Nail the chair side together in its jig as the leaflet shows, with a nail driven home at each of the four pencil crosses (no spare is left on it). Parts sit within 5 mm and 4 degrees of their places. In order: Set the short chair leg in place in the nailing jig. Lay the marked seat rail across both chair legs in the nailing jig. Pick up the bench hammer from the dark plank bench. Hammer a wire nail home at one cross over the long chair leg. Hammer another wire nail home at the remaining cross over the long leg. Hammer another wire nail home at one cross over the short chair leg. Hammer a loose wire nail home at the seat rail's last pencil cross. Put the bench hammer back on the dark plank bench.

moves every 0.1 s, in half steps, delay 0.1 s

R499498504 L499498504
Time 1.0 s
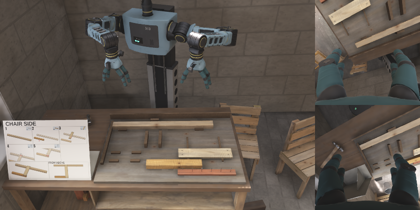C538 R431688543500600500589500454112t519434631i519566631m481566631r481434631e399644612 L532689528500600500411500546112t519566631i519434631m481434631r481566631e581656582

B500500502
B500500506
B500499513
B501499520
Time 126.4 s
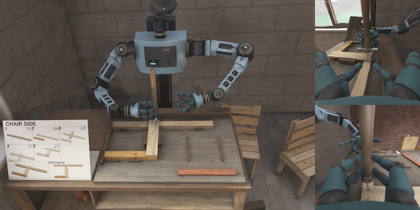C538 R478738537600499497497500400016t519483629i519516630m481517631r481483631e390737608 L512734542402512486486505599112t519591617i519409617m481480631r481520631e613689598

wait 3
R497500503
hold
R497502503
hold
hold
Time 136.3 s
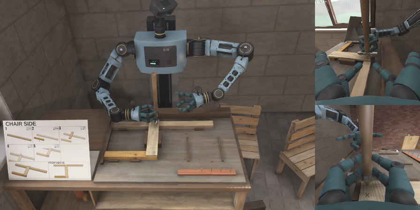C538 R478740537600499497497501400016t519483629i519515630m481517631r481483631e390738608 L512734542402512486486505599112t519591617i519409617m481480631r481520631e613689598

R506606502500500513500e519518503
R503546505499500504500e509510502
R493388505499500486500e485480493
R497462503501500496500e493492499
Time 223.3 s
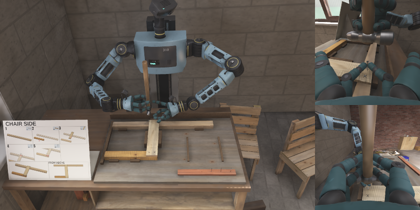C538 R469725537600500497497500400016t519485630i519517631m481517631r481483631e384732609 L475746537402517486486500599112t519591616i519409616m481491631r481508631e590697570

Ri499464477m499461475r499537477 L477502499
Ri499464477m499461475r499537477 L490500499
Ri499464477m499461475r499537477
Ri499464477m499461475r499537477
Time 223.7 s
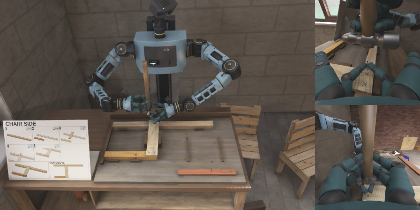C538 R469725537600500497497499400016t519485630i519517631m481517631r481483631e384732609 L472746537402517486486500599112t519591616i519409616m481491631r481508631e587698569

Ri499464477m499461475r499537477
Ri499464477m499461475r499537477
Ri499464477m499461475r499537477
Ri499464477m499461475r499537477
R503498503i499464477m499461475r499537477 L502500504500500497500
R506502502i499464477m499461475r499537477 L503502503499500492500
R511504502i498464477m499461475r499537477 L503504503500500487500
R511506502i498464477m499461475r498537477 L503506503499500486500
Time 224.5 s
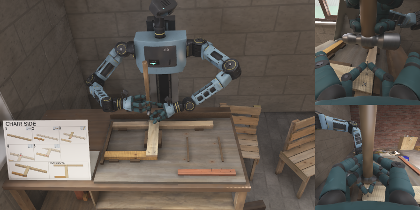C538 R470725537600500497497499400016t519485630i519517631m481517631r481483631e384732609 L472746537403519486486500599112t519591616i519409616m481491631r481508631e588697569

R511504502i498464477m499461475r498537477 L503506503499500486500
R509502502i498464477m498461475r498537477 L502506504500500487500
R507500504i498464477m498461475r498537477 L502506504501500490500
Ri498464477m498461475r498537477 L500504503
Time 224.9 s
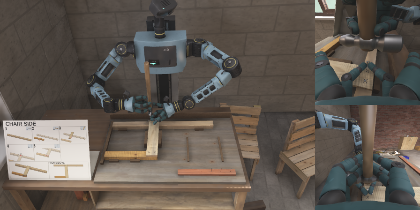C538 R471726537600500497497500400016t519485630i519517631m481517631r481483631e385733608 L473748537405527486486502599112t519591616i519409616m481491631r481508631e587694568

R503498503i498464477m498461475r498537477 L500504503
R502498501i498464477m498461475r498537477
Ri498464477m498461475r498537477 L500502503
Ri498464477m498461475r498537477
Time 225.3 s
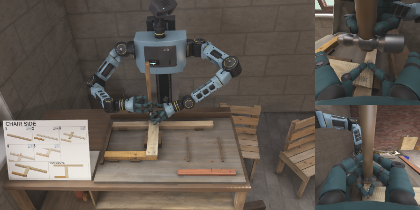C538 R472727537600500497497500400016t519485630i519517631m481517631r481483631e385733608 L473749537405529486486502599112t519591616i519409616m481491631r481508631e587694568

Ri498464477m498461475r498537477
Ri498464477m498461475r498537477
Ri498464477m498461475r498537477
Ri498464477m498461475r498537477
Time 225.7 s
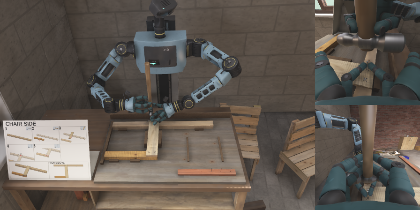C538 R472727537600500497497500400016t519485630i519517631m481517631r481483631e385733608 L473749537405529486486502599112t519591616i519409616m481491631r481508631e587694568

R500498503i498464477m498461475r498537477
R500504506i498464477m498461475r498537477
R502510507i498464477m498461475r498537477
R502510507i498464477m498461475r498537477
R502514504i498464477m498461475r498537477
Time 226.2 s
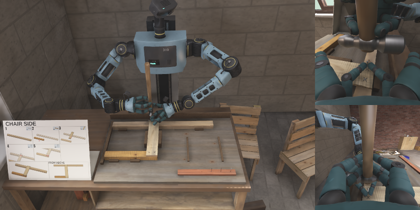C538 R472728537600500497497500400016t519485630i519517631m481517631r481483631e385734609 L473749537405529486486502599112t519591616i519409616m481491631r481508631e587694568

R500558500i498464477m498461475r498537477
R498592496i498464477m498461475r498537477
R498534496i498464477m498461475r498537477
R498446496i498464477m498461475r498537477e490482484
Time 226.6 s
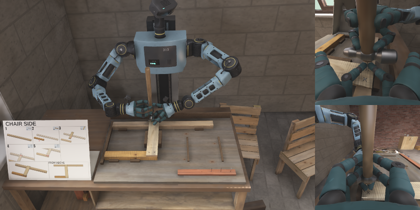C538 R472739537600500497497500400016t519485630i519517631m481517631r481483631e388738610 L473749537405529486486502599112t519591616i519409616m481491631r481508631e587694568

R501418498i498464477m498461475r498537476e482472482
Ri498464477m498461475r498537477
R500482503i498464477m498461475r498537477
Ri498464477m498461475r498537477
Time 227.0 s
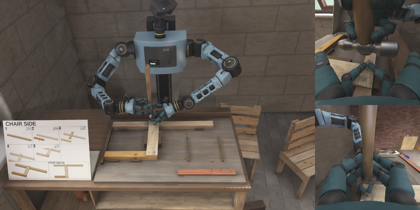C538 R472729536600500497497499400016t519485630i519517631m481517631r481483631e386734608 L473749537405529486486502599112t519591616i519409616m481492631r481508631e587694568

Ri498464477m498461475r498537477
Ri498464477m498461475r498537477
Ri498464477m498461475r498537477
Ri498464477m498461475r498537477
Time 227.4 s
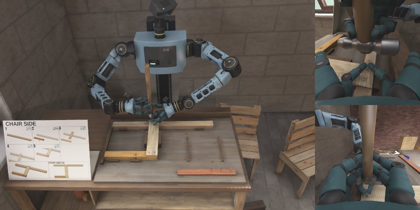C538 R472729536600500497497500400016t519485630i519517631m481517631r481483631e386734608 L473749537405529486486502599112t519591616i519409616m481492631r481508631e587694568

Ri498464477m498461475r498537477
Ri498464478m498461475r498537477
Rt501525487i498464478m498461475r498537477
Ri498464477m498461475r498537477
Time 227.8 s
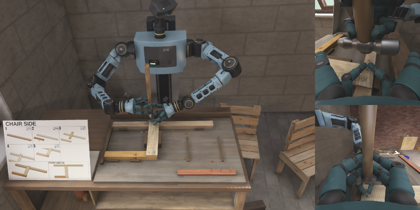C538 R472729536600500497497500400016t519485630i519517631m481517631r481483631e386734608 L473749537405529486486502599112t519591616i519409616m481492631r481508631e587694568

Ri498464477m498461475r498537476
Ri498464477m498461475r498537476
R500494503i498464477m498461475r498537476 L503498503
R496488505i498464477m498461475r498537476 L512498505
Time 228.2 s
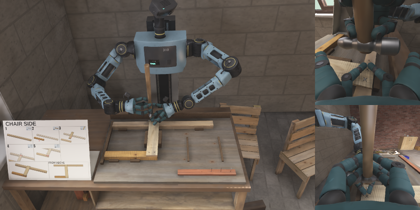C538 R472729536600500497497500400016t520485630i519517631m481517631r481483631e386734608 L473749537405529486486502599112t519591616i519409616m481492631r481508631e587694568

R490480505i498464477m498461475r498537476 L526498506
R488476508i498464477m498461475r498537477 L549498510
R488478508i498464477m498461475r498537476 L569494512
Ri498464477m498461475r498537476 L585486515
